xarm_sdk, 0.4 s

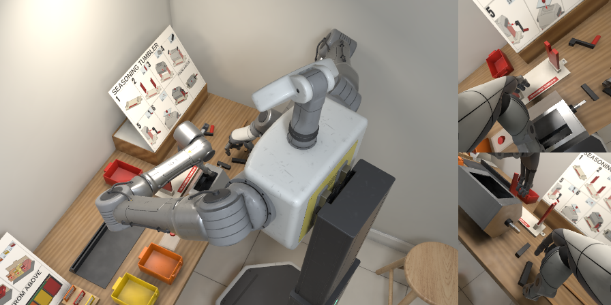R 424 -253 53, -3 5 -100, 89 46 0, 44, tips 12 9 134, 16 92 135, 7 47 80, -11 44 71. L 457 -44 128, -48 -11 -87, -85 -20 50, 104, tips 6 34 118, 25 -136 118, 7 -137 119, -12 -137 115. Base. Camera -232 614 1499, 38 -47 -80, -78 -63 0
right.set_servo_cartesian([424.4, -252.8, 53.1, -179.8, -3.2, 117.1])
right.set_gripper_position(364)
right.move_thumb(11.8, 9.1, 134.1)
right.move_index(16.0, 92.1, 135.5)
right.move_middle(6.8, 47.4, 79.9)
right.move_ring(-10.7, 43.7, 71.1)
left.set_servo_cartesian([456.9, -44.5, 128.3, 150.2, 0.0, -77.0])
left.set_gripper_position(850)
left.move_thumb(6.2, 34.4, 118.1)
left.move_index(25.0, -136.4, 117.6)
left.move_middle(6.6, -137.2, 118.6)
left.move_ring(-11.5, -137.3, 114.6)
base.move(0.0, 0.0, 0.0)

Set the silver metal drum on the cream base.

right.set_servo_cartesian([424.5, -252.9, 52.9, -179.8, -3.2, 117.1])
right.set_gripper_position(365)
right.move_thumb(11.6, 9.2, 134.0)
right.move_index(16.0, 92.3, 135.5)
right.move_middle(6.8, 47.4, 80.0)
right.move_ring(-10.7, 43.7, 70.3)
left.set_servo_cartesian([436.3, -49.8, 91.3, 150.2, 0.0, -77.0])
left.move_thumb(6.2, 34.6, 117.9)
left.move_index(24.9, -136.9, 118.1)
left.move_ring(-11.5, -138.0, 113.9)
